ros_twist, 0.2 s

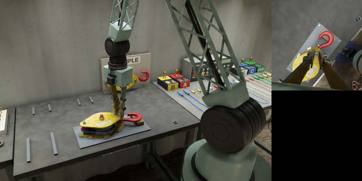R 190 -539 101, 0 0 -100, -48 88 0, 18. Camera 520 376 694, -38 -82 -44, -91 42 1

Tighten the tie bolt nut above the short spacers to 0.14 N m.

twist: {linear: {x: -0.001, y: -0.003, z: 0.000}, angular: {x: 0.00, y: 0.00, z: -1.55}}
gripper: {position: 0.007}
